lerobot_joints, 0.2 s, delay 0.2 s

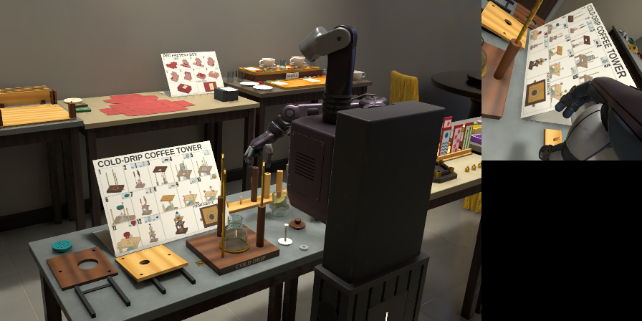R joints 93 54 -99 100 103 -47 -21, 513 -144 217, 0 0 -100, 49 87 0, 45, tips 13 11 105, 20 69 106, 6 68 105, -8 34 55, -18 33 50. Torso joints 632. Base. Camera -735 813 777, 77 -54 -33, -57 -82 3
{"j1.pos": 92.6, "j2.pos": 54.5, "j3.pos": -99.0, "j4.pos": 99.7, "j5.pos": 103.1, "j6.pos": -47.5, "j7.pos": -21.3, "grip.pos": 55, "thumb_x.pos": 12.7, "thumb_y.pos": 11.3, "thumb_z.pos": 104.7, "index_x.pos": 20.2, "index_y.pos": 68.6, "index_z.pos": 105.6, "middle_x.pos": 5.5, "middle_y.pos": 68.2, "middle_z.pos": 105.2, "ring_x.pos": -8.2, "ring_y.pos": 33.8, "ring_z.pos": 55.2, "little_x.pos": -17.6, "little_y.pos": 33.1, "little_z.pos": 49.9, "t1.pos": 631.8, "forward.pos": 0.0, "left.pos": 0.0, "turn_left.pos": 0.0}

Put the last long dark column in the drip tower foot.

{"j1.pos": 94.7, "j2.pos": 48.6, "j3.pos": -103.6, "j4.pos": 80.2, "j5.pos": 95.9, "j6.pos": -43.8, "j7.pos": -2.3, "grip.pos": 58, "thumb_x.pos": 12.7, "thumb_y.pos": 10.1, "thumb_z.pos": 104.9, "index_x.pos": 20.2, "index_y.pos": 68.7, "index_z.pos": 105.8, "middle_x.pos": 5.5, "middle_y.pos": 69.2, "middle_z.pos": 105.2, "ring_x.pos": -8.2, "ring_y.pos": 33.8, "ring_z.pos": 55.2, "little_x.pos": -18.1, "little_y.pos": 33.2, "little_z.pos": 49.3, "t1.pos": 630.6, "forward.pos": -0.2, "left.pos": -0.1, "turn_left.pos": 0.0}
